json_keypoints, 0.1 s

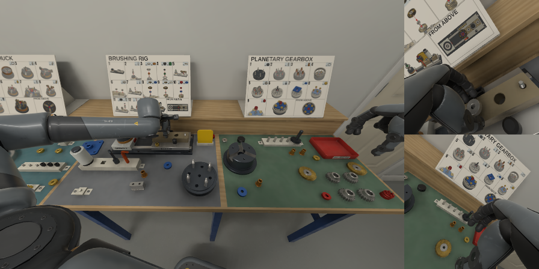R 500 -340 1144, 0 0 -100, 99 17 0, 62, tips 17 7 124, 27 86 125, 6 86 125, -13 40 67. L 579 327 956, 0 -1 -100, -93 -36 0, 36, tips 17 -20 124, 26 -73 125, 6 -73 125, -13 -40 66. Base. Head 15 42. Camera 130 22 1400, 72 19 -67, 26 -97 0
{"right": {"points": [500.4, -340.1, 1263.8, 459.4, -347.0, 1143.9, 540.6, -333.0, 1143.6], "thumb": [17.0, 7.3, 123.8], "index": [27.1, 86.1, 125.1], "middle": [5.6, 86.1, 125.2], "ring": [-13.1, 40.1, 66.8]}, "left": {"points": [578.6, 327.8, 1075.7, 552.7, 317.0, 955.7, 604.9, 337.3, 955.7], "thumb": [17.1, -20.5, 123.6], "index": [25.9, -72.7, 125.0], "middle": [5.6, -73.1, 124.5], "ring": [-13.1, -39.9, 66.2]}, "base": [0.0, 0.0, 0.000], "head": [0.262, 0.734]}

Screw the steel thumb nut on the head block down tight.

{"right": {"points": [500.7, -340.5, 1263.5, 459.7, -347.4, 1143.6, 541.0, -333.3, 1143.4], "thumb": [16.9, 7.4, 123.8], "index": [27.2, 86.5, 125.0], "middle": [5.6, 86.3, 125.2], "ring": [-13.1, 40.1, 66.9]}, "left": {"points": [580.2, 328.2, 1076.9, 562.4, 306.3, 956.9, 598.6, 348.8, 956.8], "thumb": [17.1, -20.6, 123.2], "index": [25.6, -72.5, 125.0], "middle": [5.6, -73.2, 124.5], "ring": [-13.3, -40.0, 65.6]}}
